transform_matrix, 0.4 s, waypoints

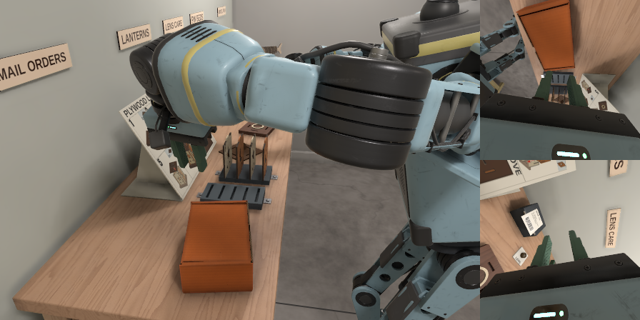R 597 -429 240, 97 4 -25, 25 -1 97, 35. L 489 317 253, -2 -33 -94, 99 -12 2, 30. Base. Camera 243 851 549, 24 -86 -45, -96 -27 -1
right matrix: -0.037 0.254 0.966 0.597 0.999 -0.006 0.040 -0.429 0.016 0.967 -0.254 0.240; gripper: 0.035
left matrix: 0.117 0.993 -0.018 0.489 0.936 -0.117 -0.331 0.317 -0.331 0.022 -0.943 0.253; gripper: 0.030
base: 0.000 0.000 0.000

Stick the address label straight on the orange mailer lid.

right matrix: -0.030 0.251 0.967 0.656 0.999 -0.016 0.035 -0.433 0.024 0.968 -0.250 0.100
left matrix: 0.118 0.993 -0.017 0.489 0.936 -0.117 -0.333 0.317 -0.332 0.023 -0.943 0.253
base: 0.000 0.000 0.001
